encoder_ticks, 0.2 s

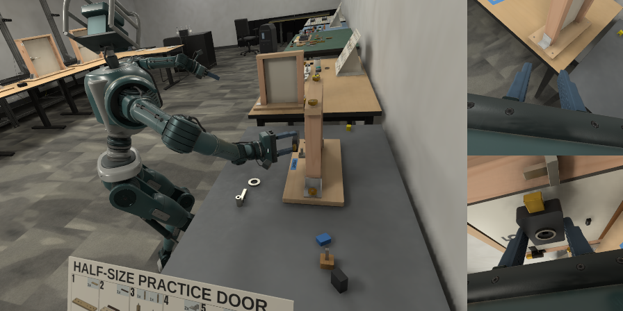R joints 76 76 -117 108 -47 -58 -135, 536 -429 910, 99 -17 -1, -1 -1 -100, 52. L joints 106 77 -104 125 51 -52 57, 524 305 1031, 82 -8 -57, -10 -100 1, 39. Torso joints 355. Base. Camera 38 -1207 1378, 28 83 -48, 91 -39 -14
2910,2914,715,3273,1518,1389,512,52,3255,2930,870,3467,2625,1462,2699,39,355,0,0,2048

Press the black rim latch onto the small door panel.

2927,2895,706,3244,1517,1399,528,42,3256,2930,870,3468,2626,1461,2698,39,355,0,0,2048
